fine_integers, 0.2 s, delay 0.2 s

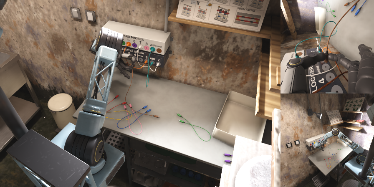R 772 211 247, 31 -86 -40, -5 40 -91, 5, tips 0 -17 159, 30 104 172, 0 12 161, -30 103 172. Base. Camera -249 -486 1239, 59 37 -72, 52 -85 -2
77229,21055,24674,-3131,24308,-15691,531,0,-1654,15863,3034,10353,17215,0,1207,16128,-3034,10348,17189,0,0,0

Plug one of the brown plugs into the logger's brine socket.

78608,20940,24852,-3226,24212,-15625,0,0,-1225,15630,3034,11548,16472,0,460,15767,-3034,11561,16433,14,0,-2
